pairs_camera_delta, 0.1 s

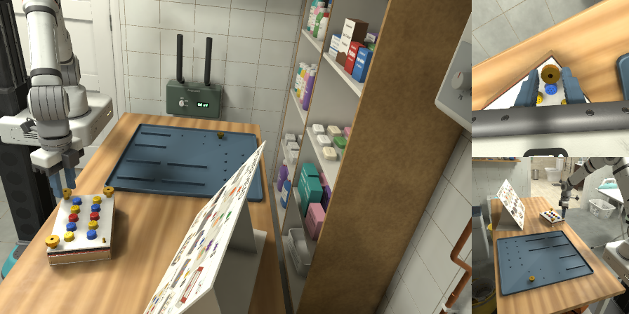R -422 77 850, -10 86 50, 34 -44 83, 31. Base. Camera 614, 10 -86 -50

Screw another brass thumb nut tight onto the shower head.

position x=+0 y=+0 z=+0 rotation rx=+2.9 ry=-24.6 rz=-14.3
